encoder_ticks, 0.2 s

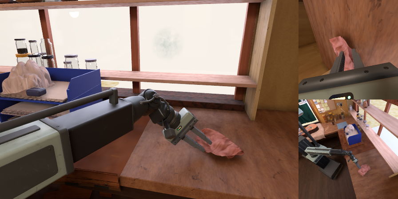R joints -20 160 -39 -56 -34, 870 153 44, 70 -30 -65, -59 26 -76, 24. Torso joints 599. Camera 399 -256 425, 49 80 -34, 85 -53 -1
1823,160,1606,1411,1656,24,599

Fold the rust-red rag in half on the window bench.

1804,136,1553,1443,1688,26,599
